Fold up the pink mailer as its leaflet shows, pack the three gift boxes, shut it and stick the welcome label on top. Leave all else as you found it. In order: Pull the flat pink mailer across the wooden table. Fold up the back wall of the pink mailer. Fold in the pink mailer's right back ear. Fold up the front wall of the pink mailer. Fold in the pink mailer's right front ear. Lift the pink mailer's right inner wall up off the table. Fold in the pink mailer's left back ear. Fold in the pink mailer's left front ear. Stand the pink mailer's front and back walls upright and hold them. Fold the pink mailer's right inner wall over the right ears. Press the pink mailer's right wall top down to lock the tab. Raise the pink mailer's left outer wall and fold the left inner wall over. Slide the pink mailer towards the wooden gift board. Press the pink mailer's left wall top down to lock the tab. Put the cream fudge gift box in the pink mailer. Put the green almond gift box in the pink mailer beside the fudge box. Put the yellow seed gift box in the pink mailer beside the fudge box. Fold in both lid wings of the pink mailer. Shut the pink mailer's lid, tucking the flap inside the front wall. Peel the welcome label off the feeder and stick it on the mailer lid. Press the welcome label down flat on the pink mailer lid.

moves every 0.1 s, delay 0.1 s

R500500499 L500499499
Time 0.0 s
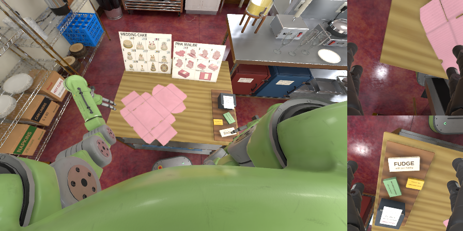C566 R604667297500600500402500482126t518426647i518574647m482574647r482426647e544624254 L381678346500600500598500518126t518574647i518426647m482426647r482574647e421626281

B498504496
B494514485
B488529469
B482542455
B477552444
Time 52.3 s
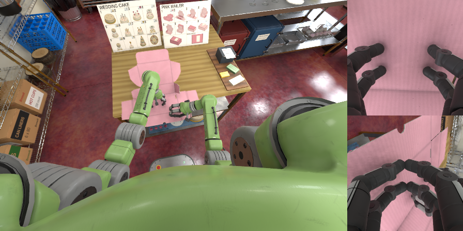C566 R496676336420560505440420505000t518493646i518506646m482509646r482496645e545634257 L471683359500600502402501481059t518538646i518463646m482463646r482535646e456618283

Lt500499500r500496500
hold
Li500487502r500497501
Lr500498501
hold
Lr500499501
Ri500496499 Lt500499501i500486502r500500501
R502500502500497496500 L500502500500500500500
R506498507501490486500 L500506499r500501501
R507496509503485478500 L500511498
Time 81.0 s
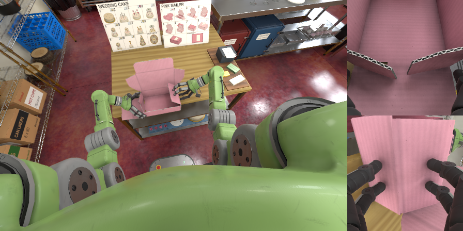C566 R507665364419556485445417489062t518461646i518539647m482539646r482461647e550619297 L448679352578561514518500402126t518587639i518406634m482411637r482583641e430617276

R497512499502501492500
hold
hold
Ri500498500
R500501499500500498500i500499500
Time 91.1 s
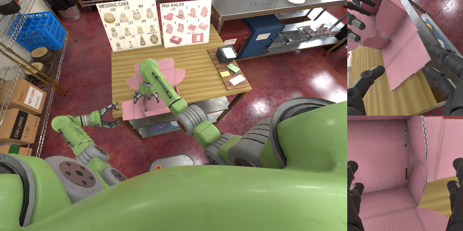C566 R457664354476597494405475481126t518426647i518574647m482574647r482426646e517610295 L412671328580547537483577439120t518543647i518406634m482461647r482539647e420621259

R501520499 L490505495512504504500t500499500
R510516501 L490506496511504504500t500499500
R520512504 L490506496511504504500t500507500i500501501
R527507505 L490507496511504504500t500498500i500516509m500518497r500482497
R528504505 L489507496512504504500t500508500i500502501m500501500r500499500
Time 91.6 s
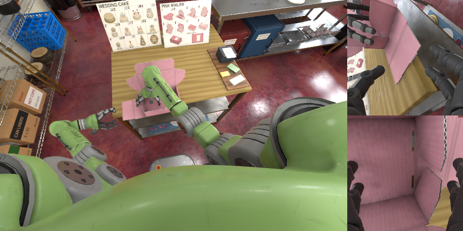C566 R459674354475597494405475481126t518426647i518574647m482574647r482426646e519614294 L406674326580544541472588461120t518543647i518406634m482461647r482539647e416623259

R526507504 L489508496512504504500t500501500i500504503m500496501
R523512502i500499500 L489508497511504505500t500497499i500505504m500491501r500509501
R515510501 L493505498507502503500i500511507r500504500
Rm500499500 Lt500495500i500512507
Ri500498501 L501499499500500501500t500499500i500511505
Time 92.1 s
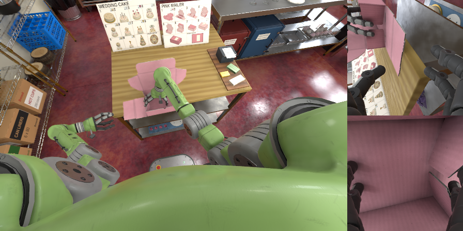C566 R470677356475597495405474481126t518427647i518575646m482575646r482426646e524617293 L400678325580540543465591481108t518542646i518418642m482461647r482538647e411624260

Lt500498500i500510503
Rt500498500 L502499500i500510501
Rt500497500m500498501 Li500512500
Rt500496499 Li500512500
Li500512500
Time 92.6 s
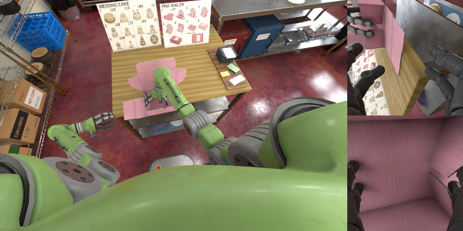C566 R471677357476597495405475481126t518428648i518574646m482575646r482426646e524617293 L400678325580541543464591481090t518539646i518434647m482461647r482539647e411624260

Rt500497498i500498500 Li500512500
Li500512500
L502502499500498500500i500512500
L505517497500488500500t500495499i500507500m500507499r500493499
Rt500497499i500500501 L508534495500479500500t500484497i500520498m500523495r500477495
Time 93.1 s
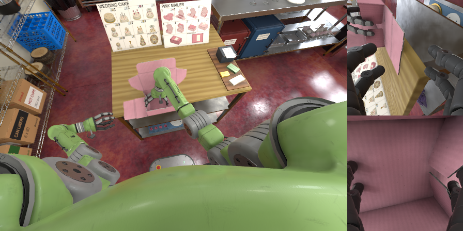C566 R471677357476597495405475481126t518426647i518573647m482574646r482426646e524617293 L400679325580541544464591480068t518539646i518454647m482461647r482539647e411625260

L511546496500482500500t500501500i500504500m500499500r500502500
Ri500500501 L512551500500490500500
Rr500500501 L521548504500495501500t500509502
Ri500499500 L531538507500498501500
L535520508500502501500
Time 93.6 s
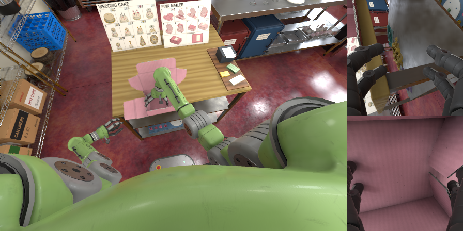C566 R471677357475597495405475481126t518424646i518574647m482574647r482426646e524617293 L406702325568540562471592473060t518538646i518462647m482463646r482537646e419634254

Rt500501501 L532501508500506501500
Rt500502501 L518477506500509501500
Rr500501500 L506459503500511500500
L502451503500513500500
L506451505500514499500m500499500
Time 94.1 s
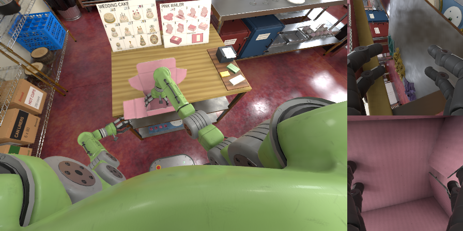C566 R471677357476597495405475481126t518425647i518574647m482574647r482426647e524617293 L418698328574541554466591476062t518539647i518461647m482462646r482539646e426635254

Rt500501500 L513452508500513499500
L519454510500510500500
Rt500502500 L525457512500508500500
R502501498499500503500 L530462516500508499500m500498500
R505496499497500512500t500502501m500500501 L529470525500509499500m500499500
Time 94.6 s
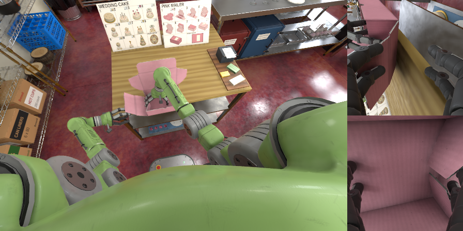C566 R471678357476597495405475481126t518425646i518574647m482574647r482426647e524617293 L426674332582542538462591483060t518539647i518463646m482461646r482539646e428629256

R510491500495500521500i500501500m500501500 L526478535500511500500i500497500
R513489501494500526500 L524484541500512500500
R514490502493500528500 L525488540500511501500
R515491502493500528500i500499500r500501500 L528492528499507503500i500497500
R516492502493500528500r500501500 L530495514499502506500
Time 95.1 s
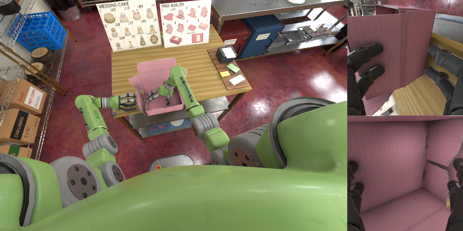C566 R474672357450586490416449483126t518427647i518575647m482574647r482426647e533619291 L439664348588542522459591490061t518539647i518462646m482461646r482539646e426623273

R516494501493499528500t500499500 L527501506499500509500
R516495501494499527500 L521506503498499511500i500500501
R510497501496500518500t500498499r500499500 L515515502497499513500
Rt500497499 L510520501497500514500
L505515500498500510500
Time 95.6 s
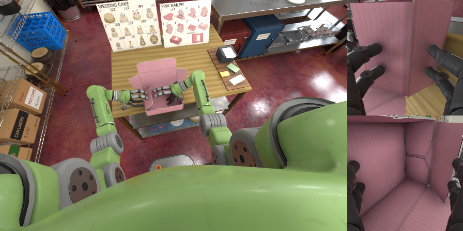C566 R481667359416552483449415490126t518428648i518574647m482574647r482428647e541621294 L452665354580557517444582488064t518539647i518459647m482460646r482539646e432624273

Rt500497499r500498500 Li500503500m500502501
Rt500496498r500498499 Li500504500
Rr500497499 Lm500503500
L500501499499500501500t500498500i500500499m500501500r500497501
Rt500496498 L503502501498501507500t500494499i500509499m500509499r500491499
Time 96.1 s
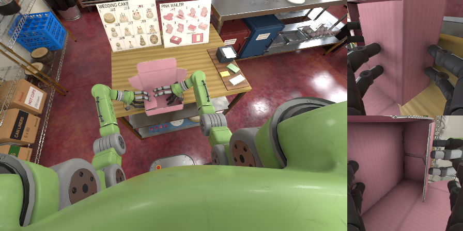C566 R481667359416551483450414490126t518427647i518574647m482574647r482428647e541621294 L453669354575564516437577487065t518539647i518458647m482459647r482539646e434625272

L505503503497502514500t500493499m500510499r500491499
Rr500497499 L506505503496501520500t500493499i500510499m500511499r500492499
L506507502495500524500t500494499i500510499m500510499r500493499
Rt501496499r500497498 L506509501495500525500t500502501i500502501m500501501r500503501
Rr500496498 L505509501495500524500t500501501i500500501m500499501r500501501
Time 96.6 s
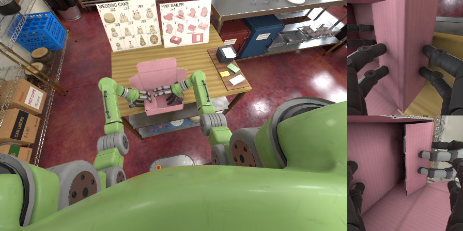C566 R481666359416551483450414490126t518426646i518574647m482574647r482427647e541621294 L455672355555583511419556484046t518530646i518468646m482469645r482529645e439624274

L504510500495500521500t500497500i500504500m500504500r500495500
L502509500496500518500t500497500i500500501m500500501r500498500
Rt500496499 L501508499496500516500i500504500m500504500r500497500
L500507499497500513500t500497499i500508499m500507499r500494499
L499505499498500508500i500508498
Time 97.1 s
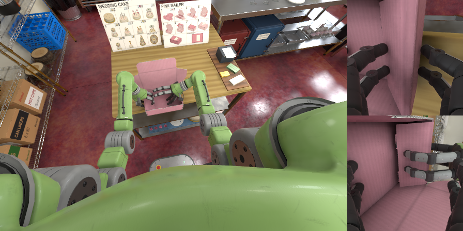C566 R481666359416551483450414490126t519426647i518574647m482574647r482426647e541621294 L455676356522597504404523482044t518529646i518469647m482469646r482528646e445622276

L498503498t500494499i500508498m500508499r500493499
L497502498t500494500i500508499m500508499r500492499
Rt500495498 L496501498t500494499i500509498m500509498r500491498
L497501498500500499500t500494499i500511498m500511498r500490498
L497500499t500493498i500512497m500512497r500489497
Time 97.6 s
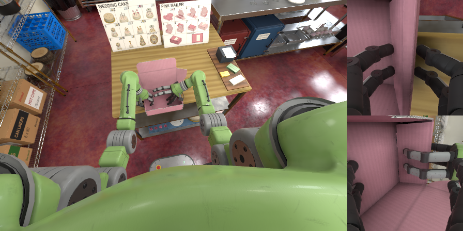C566 R481666359416551483450414490126t519427647i518574647m482574647r482426647e541621294 L454678355515599503403515481027t518521645i518478645m482478645r482520645e446622276

Rt500495497 L497499499501500498500t500493498i500512497m500511497r500489497
Rr500496499 L496499498501500497500t500493498i500512496m500512496r500488497
L496499498501500496500i500514495m500513495r500488496
L495499498501500495500t500493498i500516494m500515494r500487495
Rt500495498r500495498 L495499498501500493500i500517494m500517494r500486495
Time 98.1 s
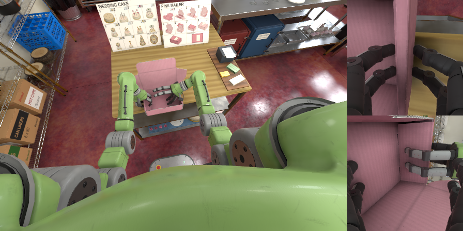C566 R481666359415551483450414490126t519426646i518574647m482574647r482427647e541621294 L453678355519598504404520481020t518517644i518481645m482481645r482517644e445623275

L495499499502500491500t500492497i500518493m500518493r500485495
Rr500494497 L496499499502500488500t500492497i500520492m500520492r500485494
Rt500494498 L496499499503500486500t500491497i500521491m500521491r500484494
Rr500493497 L498499499502500490500t500492497i500521491m500520491r500484494
Lt500492497i500519491m500518491r500484494
